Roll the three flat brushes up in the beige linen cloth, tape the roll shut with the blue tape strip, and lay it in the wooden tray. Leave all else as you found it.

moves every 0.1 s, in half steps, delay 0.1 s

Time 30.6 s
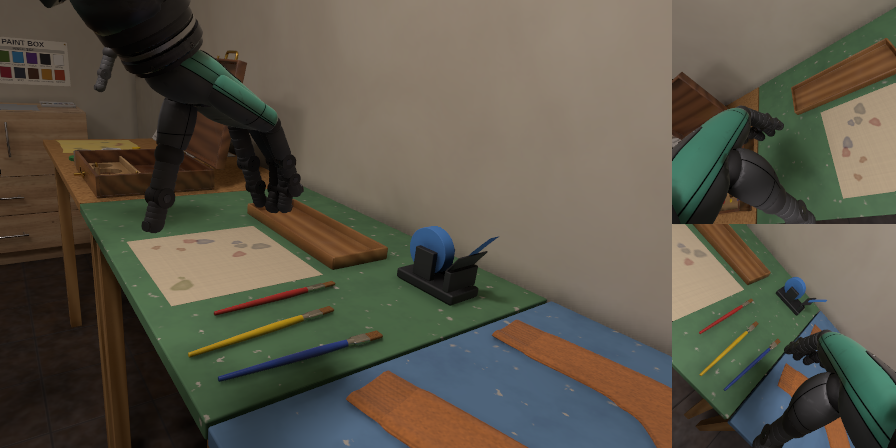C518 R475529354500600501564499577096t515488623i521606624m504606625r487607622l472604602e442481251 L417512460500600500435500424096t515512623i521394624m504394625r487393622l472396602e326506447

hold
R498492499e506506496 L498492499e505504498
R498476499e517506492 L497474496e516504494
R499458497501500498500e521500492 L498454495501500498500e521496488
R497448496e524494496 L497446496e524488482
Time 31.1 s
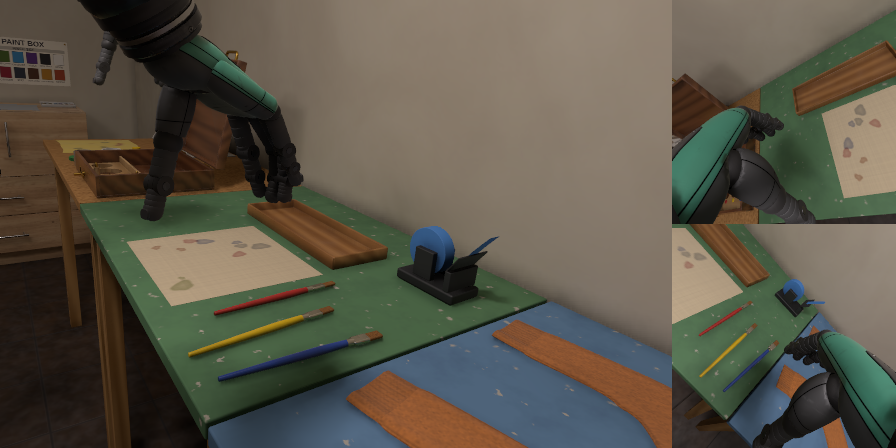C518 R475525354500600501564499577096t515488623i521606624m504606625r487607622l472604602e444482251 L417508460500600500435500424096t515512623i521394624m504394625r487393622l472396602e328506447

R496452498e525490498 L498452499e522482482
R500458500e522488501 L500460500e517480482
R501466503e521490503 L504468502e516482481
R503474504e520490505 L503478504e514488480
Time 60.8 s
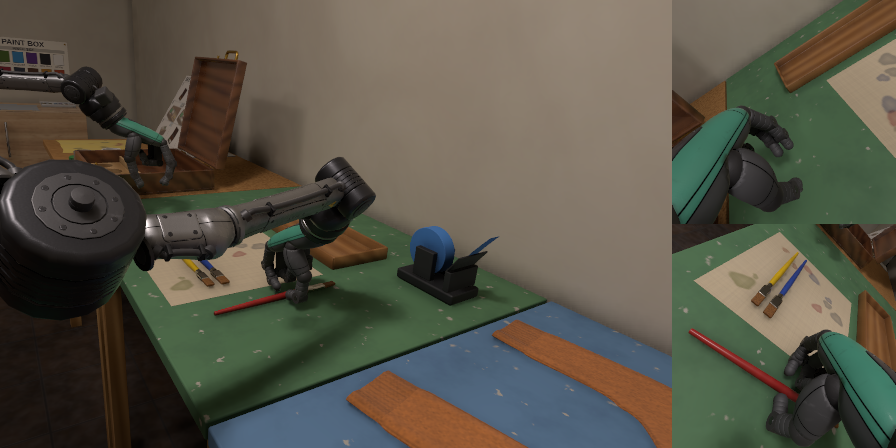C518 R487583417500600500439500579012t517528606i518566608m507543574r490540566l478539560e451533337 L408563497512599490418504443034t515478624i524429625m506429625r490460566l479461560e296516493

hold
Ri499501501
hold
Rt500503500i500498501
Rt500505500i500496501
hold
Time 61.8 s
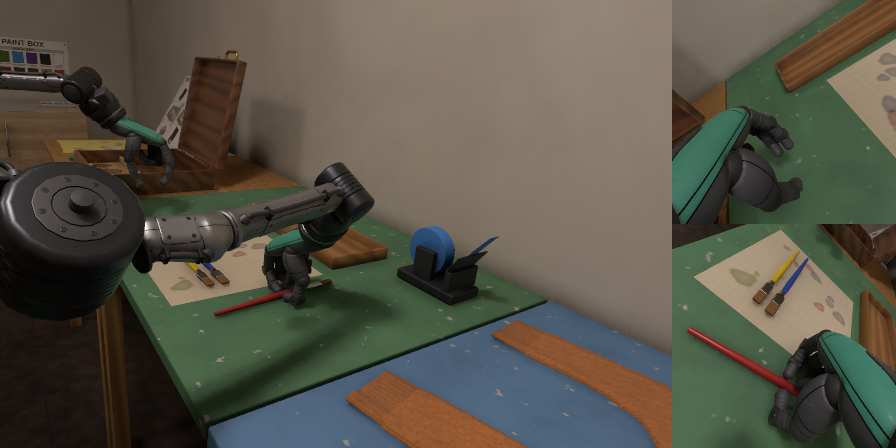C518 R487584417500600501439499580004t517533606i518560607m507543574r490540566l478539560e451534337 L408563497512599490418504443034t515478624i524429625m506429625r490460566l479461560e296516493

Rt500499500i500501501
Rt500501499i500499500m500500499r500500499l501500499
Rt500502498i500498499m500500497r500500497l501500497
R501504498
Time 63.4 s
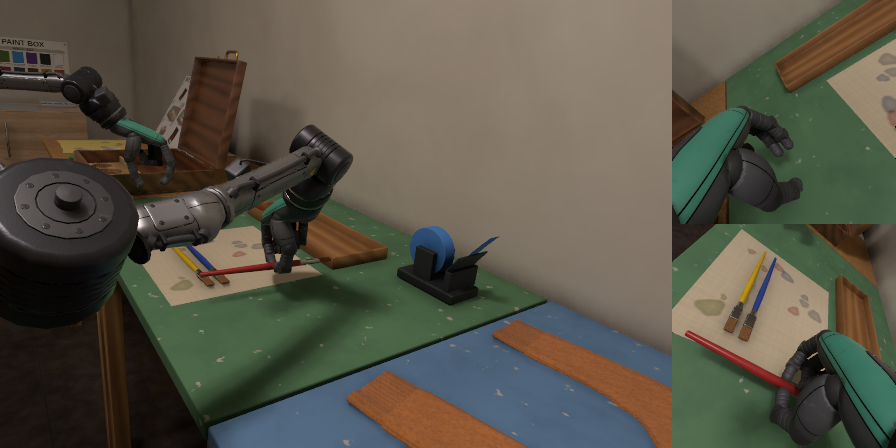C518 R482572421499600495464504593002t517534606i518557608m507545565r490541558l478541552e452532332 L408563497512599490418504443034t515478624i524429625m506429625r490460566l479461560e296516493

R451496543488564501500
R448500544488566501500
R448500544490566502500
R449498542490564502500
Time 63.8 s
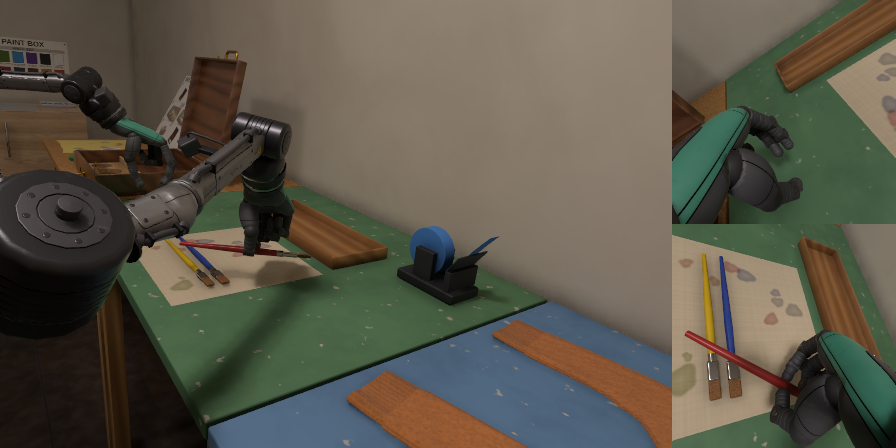C518 R471572430493599488512513598002t517534606i518557608m507545565r490541558l478541552e451534332 L408563497512599490418504443034t515478624i524429625m506429625r490460566l479461560e296516493

R451498543488564501500
R453500544489566499500
R455506545489566499500
R460516548488566501500
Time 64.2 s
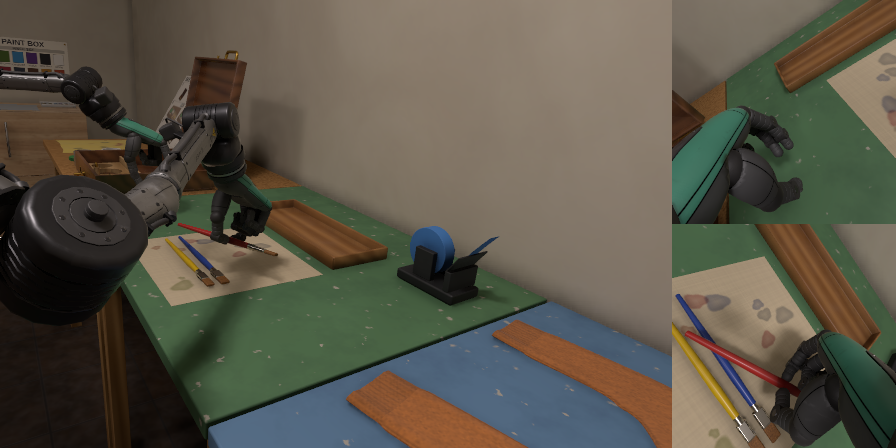C518 R460572440485598485556521580002t517534606i518557608m507545565r490541558l478541552e449538342 L408563497512599490418504443034t515478624i524429625m506429625r490460566l479461560e296516493

R466520544490560502500
R481514526494538499500
R494504508e498496514
hold
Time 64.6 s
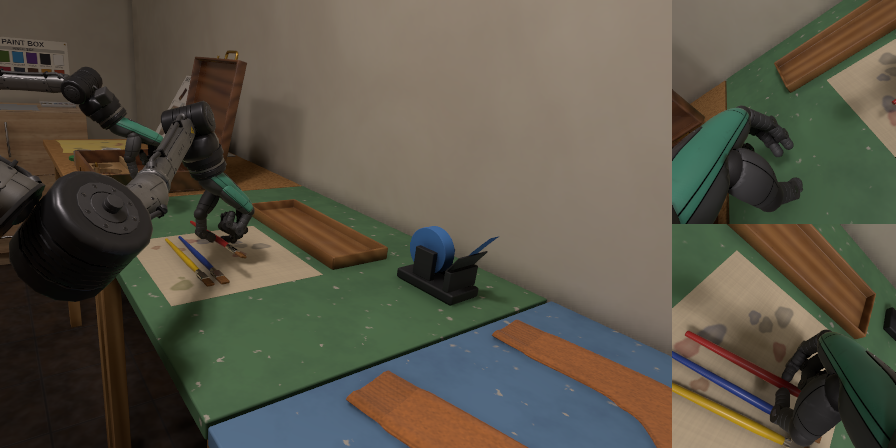C518 R454575447479597485580526554002t517534606i518557608m507545565r490541558l478541552e444541357 L408563498512599490418504443034t515478624i524429625m506429625r490460566l479461560e296516493

hold
R502518501
R503532504
R501532503
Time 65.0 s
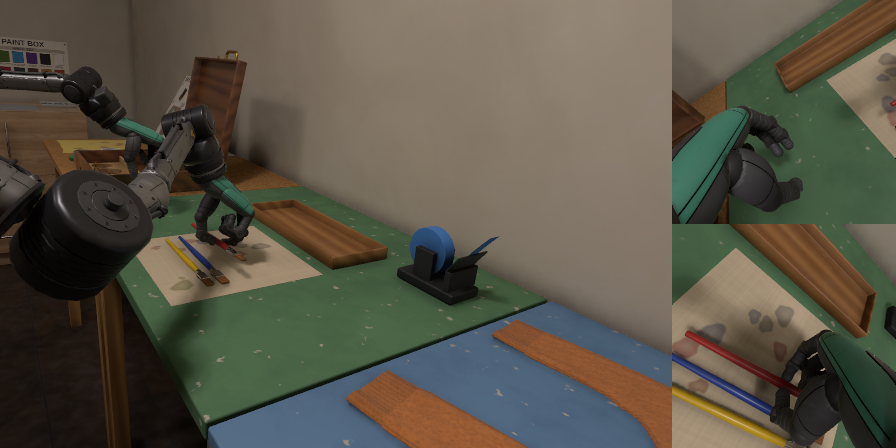C518 R455578447479597485580526554002t517534606i518557608m507545565r490541558l478541552e444540357 L408563497512599490418504443034t515478624i524429625m506429625r490460566l479461560e296516493

R500522500t501503499i501496497r500501499
R501512498
hold
R500500500
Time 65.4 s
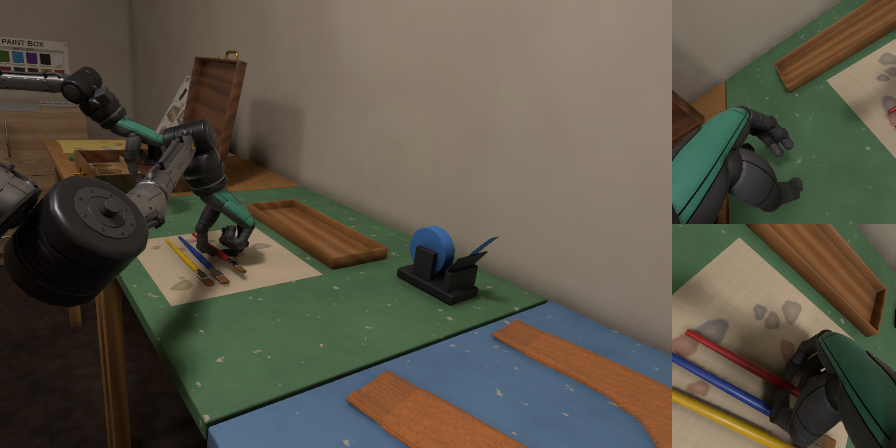C518 R455582447479597485580526554002t518534607i519557607m507545565r490542557l478541552e443542356 L408563497512599490418504443034t515478624i524429625m506429625r490460566l479461560e296516493

hold
Rt500503499i500497499
Rt500501500i500499500
R500498500t500499500i500501500
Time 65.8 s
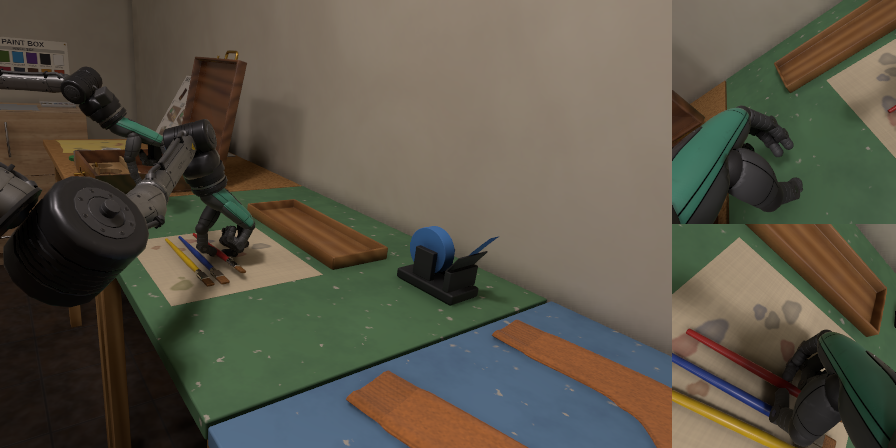C518 R455582448479597485580526554002t518534607i518557607m507545565r490542557l478541552e443542356 L408563497512599490418504443034t515478624i524429625m506429625r490460566l479461560e296516493

Rt500499500
Rt500498499i500502499
Rt500497500i500502500
Rt500494501i499507500m500500501r500499501l500499501
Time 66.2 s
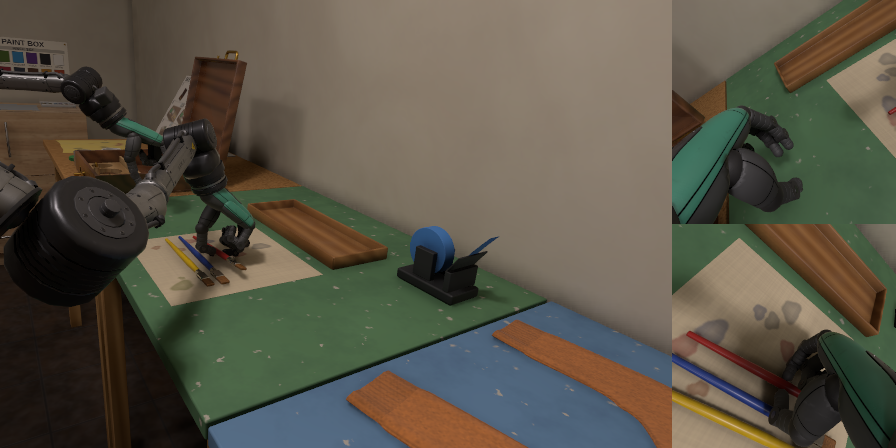C518 R455582448479597485580526554005t518532606i518559607m507545565r490542557l478541552e443542356 L408563497512599490418504443034t515478624i524429625m506429625r490460566l479461560e296516493

Rt500496500i499507500m500499505r500499502l500499504
Ri499505500m500499507r500499506
Rl500500503
Rm499500504r500499504
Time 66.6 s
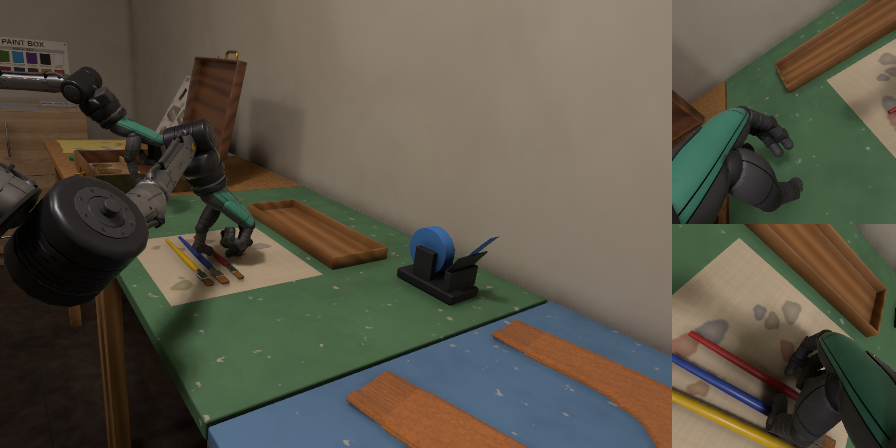C518 R455582448479597485580526554013t518527606i517566607m507543570r490541561l478540556e443542356 L408563497512599490418504443034t515478624i524429625m506429625r490460566l479461560e296516493

R498498499m499500503r500499503l500500502
R498496499r500500502
R500494500m500500501r500500502l501499503
R501488498
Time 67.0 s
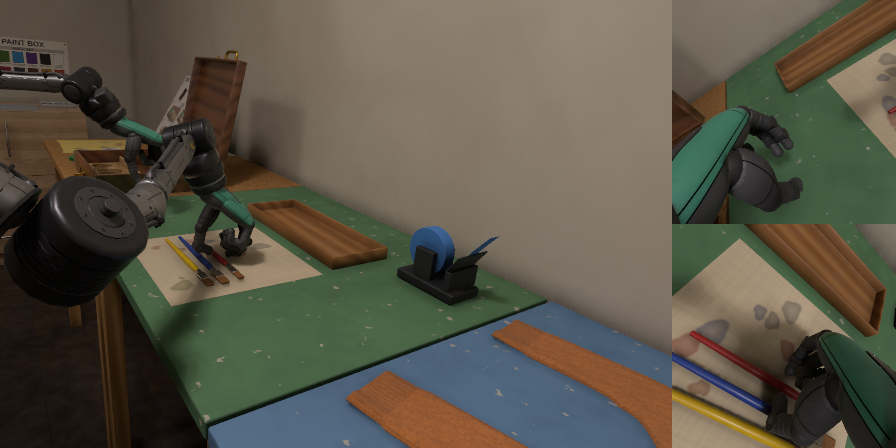C518 R455581448479597485580526554013t518527606i517566607m506543574r490540565l478540558e443542356 L408563497512599490418504443034t515478624i524429625m506429625r490460566l479461560e296516493

R498468495502502501500l501499501
R494446489503502499500
R484442464510500493500
R470450437519500489500
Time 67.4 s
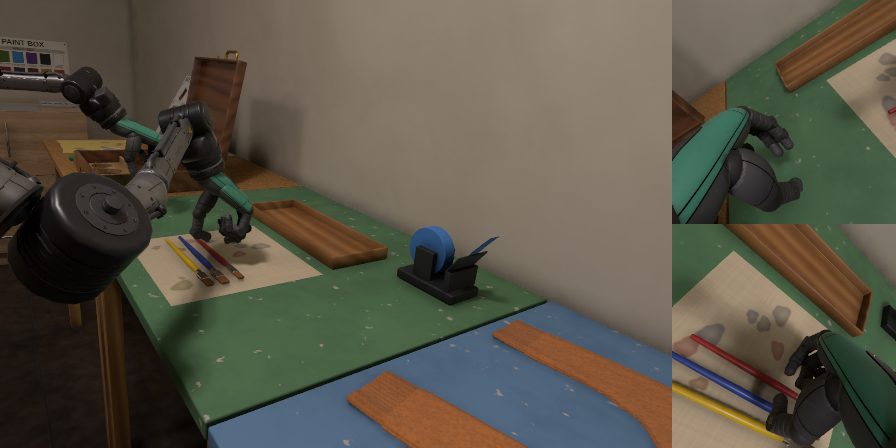C518 R454573446480597488581524554013t518527606i517566607m506543574r490540566l479539560e444540356 L408563498512599490418504443034t515478624i524429625m506429625r490460566l479461560e296516493

R463458423524502487500e506510403
R463462428521502488500
R477478454511500494500
R492494485503500499500
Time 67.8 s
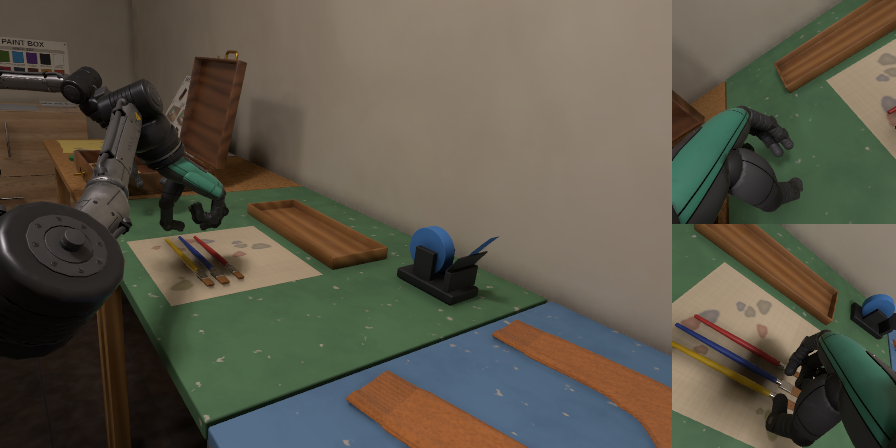C518 R447564431489599503583507555013t518527606i517566607m506543574r490540566l479539560e445542337 L408562497512599490418504443034t515478624i524429625m506429625r490460566l479461560e296516493

hold
hold
hold
Rt500497504i500504506m500500504
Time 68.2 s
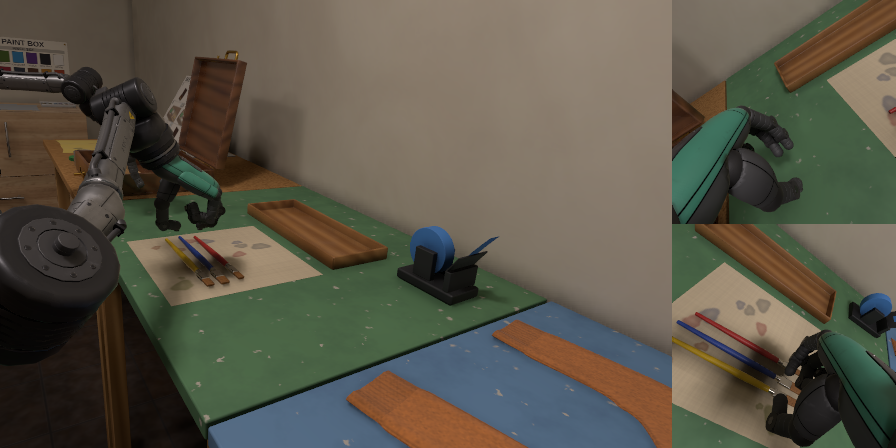C518 R447564431489599503583507555013t518527606i517566607m506543574r490540566l479539560e445542335 L408563498512599490418504443034t515478624i524429625m506429625r490460566l479461560e296516493

Rt500487513i500516515m499505522
Rt500475517i502529516m499527543
Rt499468512i505531509m500552544
Rt500475504i505518502m501551526
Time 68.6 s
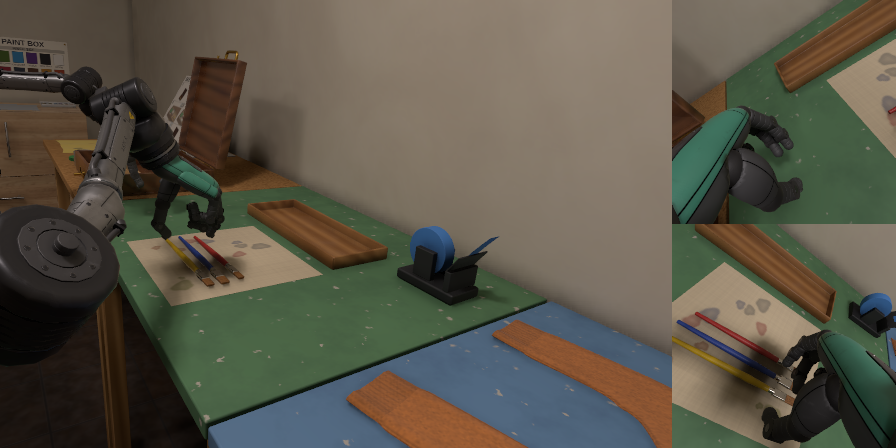C518 R447564431489599503583507555051t518508623i518591625m505557610r490540566l479539560e445542335 L408563497512599490418504443034t515478624i524429625m506429625r490460566l479461560e296516493

Rt498487499i504508499m501536507
Rt498494498i503503499m501517500
hold
hold
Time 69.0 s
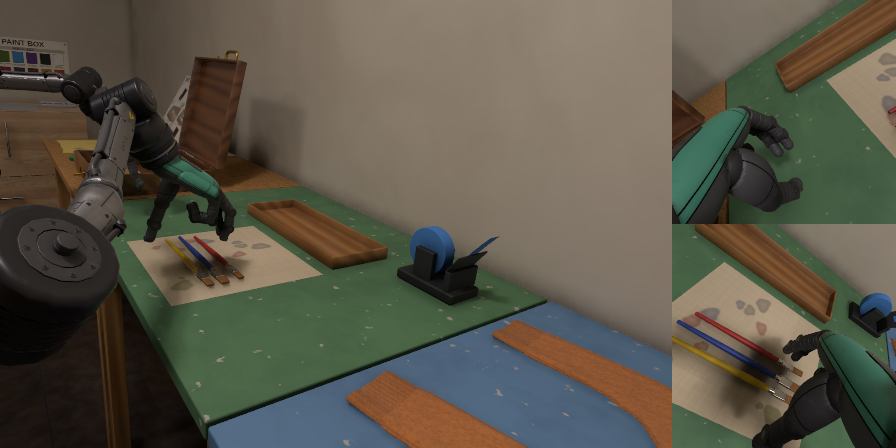C518 R447564431489599503583507555096t516489623i524605624m506605625r490540566l479539560e445542335 L408563497512599490418504443034t515478624i524429625m506429625r490460566l479461560e296516493

R500502491503500499500t499509501i500492501m500495500 L508504473
R498506481505500498500t500515502i500486502m500489500 L517510446
R498508477505500498500t500516501i500485501m500488500 L520510434
R499506479505500498500t500513500i500488500m500488500 L520512434
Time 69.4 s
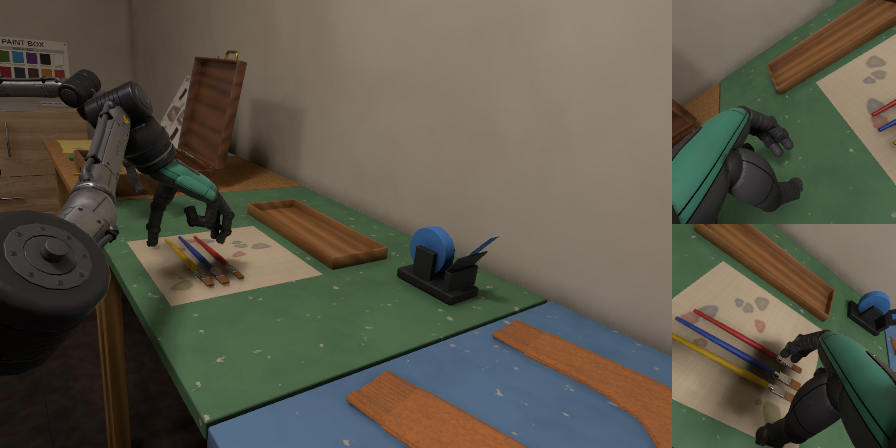C518 R447565428490599506583505555082t515499624i524594626m506598625r490540566l479539560e445543332 L410564490512599490418504443034t515478624i524429625m506429625r490460566l479461560e298521493

R499506479505500498500t500512500i500490500m500488500 L520512434
R498508481505500498500t500513500i500489500m500488500 L519512436500502500500
R496508480505500498500t500513500i500488500m500488500 L519512436
R499508479505500498500t500510500i500490500m500488500 L520512434
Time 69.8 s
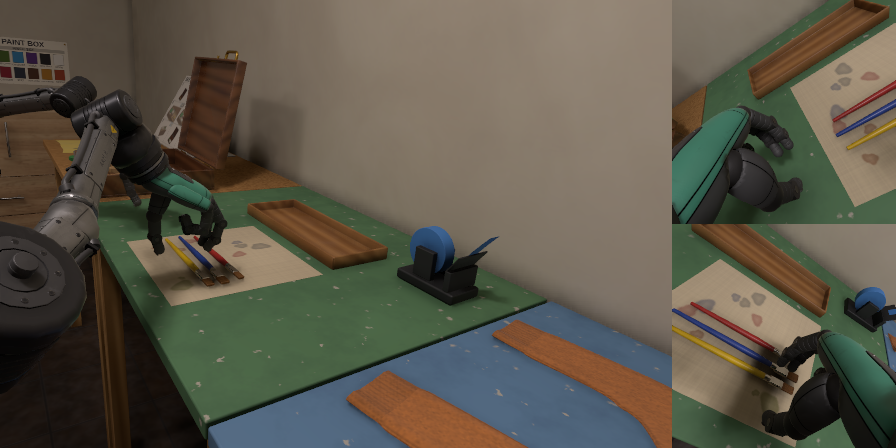C518 R446567424492599510583501556051t515515624i524580626m506583625r490540566l479539560e443542325 L414567476512599490417505444034t515478624i524429625m506429625r490460566l479461560e305532490

R499506478505500498500t500502500m500495500 L520512434
R497506479505500498500t500502500i500497500m500495500 L519512436
R498508481505500498500i500497499m500498499 L519512436
R498508481504500497500t500506499i499496499m500496499r500500497l500500498 L519512440
